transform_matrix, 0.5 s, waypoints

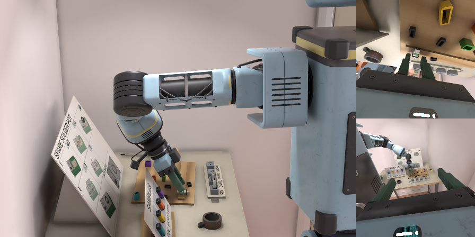R 278 -126 351, 20 97 -10, 98 -19 7, 110. L 283 418 46, -11 -49 -87, 98 -21 0, 27. Base. Camera -1276 701 955, 90 -16 -40, -17 -99 1
right matrix: -0.044 0.979 0.198 0.278 0.114 -0.192 0.975 -0.126 0.992 0.065 -0.104 0.351; gripper: 0.110
left matrix: 0.180 0.978 -0.106 0.283 0.848 -0.209 -0.487 0.418 -0.498 -0.002 -0.867 0.046; gripper: 0.027
base: 0.000 0.000 0.000

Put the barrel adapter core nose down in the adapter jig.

left matrix: 0.188 0.976 -0.110 0.283 0.851 -0.218 -0.478 0.419 -0.491 -0.004 -0.871 0.031
